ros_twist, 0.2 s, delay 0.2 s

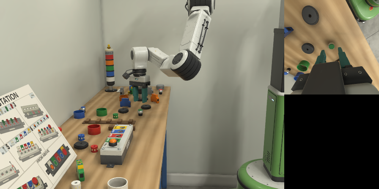R 623 5 84, 0 1 -100, -87 49 0, 42. Base. Camera 435 1451 459, 12 -97 -23, -99 -12 -3

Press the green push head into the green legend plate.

twist: {linear: {x: 0.005, y: -0.001, z: -0.052}, angular: {x: 0.00, y: 0.00, z: 0.00}}
gripper: {position: 0.042}
cmd_vel: {linear: {x: 0.000, y: 0.000}, angular: {z: 0.00}}
